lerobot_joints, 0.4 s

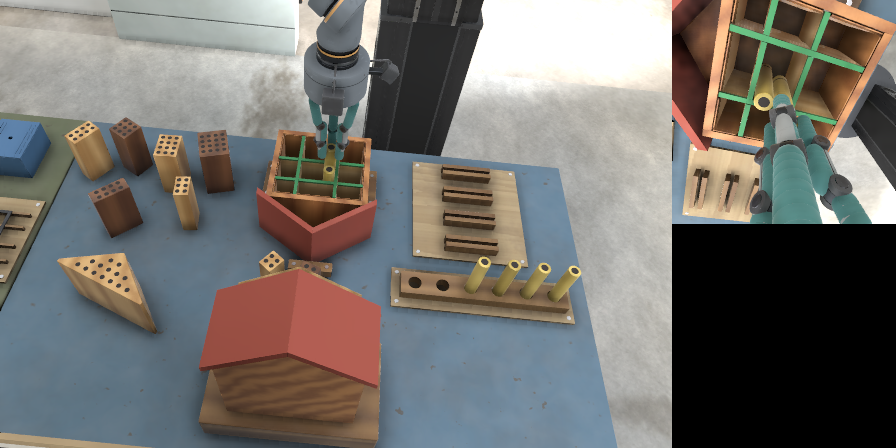R joints 52 -36 42 111 -7 30 6, 503 -214 951, 1 1 -100, -50 -87 -1, 19. Torso joints 874. Base. Camera 1177 -196 1666, -58 0 -81, -8 100 6
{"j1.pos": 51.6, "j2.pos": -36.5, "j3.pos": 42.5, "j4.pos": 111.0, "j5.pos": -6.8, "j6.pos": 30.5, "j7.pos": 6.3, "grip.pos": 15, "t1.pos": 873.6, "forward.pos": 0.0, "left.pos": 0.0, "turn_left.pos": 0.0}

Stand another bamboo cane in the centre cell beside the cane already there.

{"j1.pos": 51.7, "j2.pos": -36.6, "j3.pos": 47.8, "j4.pos": 110.8, "j5.pos": -4.9, "j6.pos": 24.1, "j7.pos": 7.8, "grip.pos": 7, "t1.pos": 873.7, "forward.pos": 0.0, "left.pos": 0.1, "turn_left.pos": 0.0}
